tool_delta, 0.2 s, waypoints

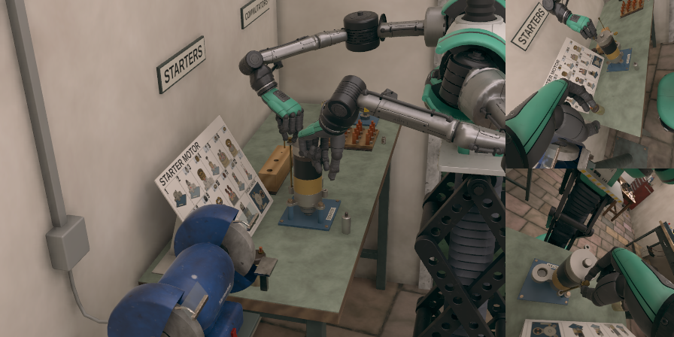R 63 714 1658, 0 100 0, 82 0 -57, 2, tips 15 34 125, 16 58 126, 7 43 74, -10 40 66, -21 39 59. L 122 613 1245, 0 100 1, 38 1 -93, 24, tips 15 -27 124, 23 -67 125, 6 -66 125, -10 -41 66, -21 -39 60. Base. Camera 956, -2 44 90, 100 5 0

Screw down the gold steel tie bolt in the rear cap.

R501500500500500520498t500507498i501496498m500500500r500500500l500500499 L500500500500500500501t500500500i500500500m500500500l500500500 B500500500
